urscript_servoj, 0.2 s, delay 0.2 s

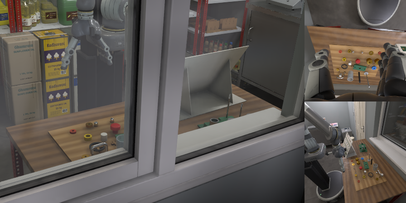R joints 59 11 17 118 -20 60 -146, 377 -307 1066, 0 0 -100, 0 100 0, 152, tips 0 -92 176, 30 90 178, 0 90 178, -30 90 178. Torso joints 802. Base. Camera 1807 -979 1641, -74 52 -43, 55 83 6
servoj([1.0382, 0.1983, 0.2936, 2.0637, -0.3511, 1.0398, -2.5541])
rq_move(0)
set_thumb([0.000, -0.092, 0.176])
set_index([0.030, 0.090, 0.178])
set_middle([0.000, 0.090, 0.178])
set_ring([-0.030, 0.090, 0.178])
set_torso([0.802])
set_base([0.000, 0.000, 0.0000])

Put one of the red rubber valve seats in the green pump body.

servoj([1.0355, 0.1992, 0.2943, 2.0628, -0.3527, 1.0397, -2.5497])
set_base([0.003, 0.000, -0.0192])
